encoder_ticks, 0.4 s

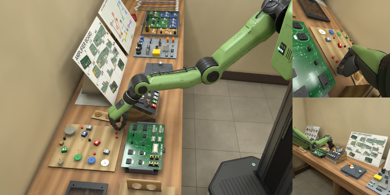R joints 44 -2 49 -56 -11, 715 -130 26, 1 -9 -100, 98 18 0, 1, tips 15 35 125, 16 58 126, 7 44 68, -10 41 61. Torso joints 714. Base. Camera 763 724 894, -15 -75 -64, -98 21 -2
2551,2021,2608,1406,1923,1,15,35,125,16,58,126,7,44,68,-10,41,61,714,0,0,2048

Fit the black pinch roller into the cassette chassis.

2551,2021,2656,1358,1923,0,16,42,123,17,50,124,7,43,67,-10,41,61,714,0,0,2048
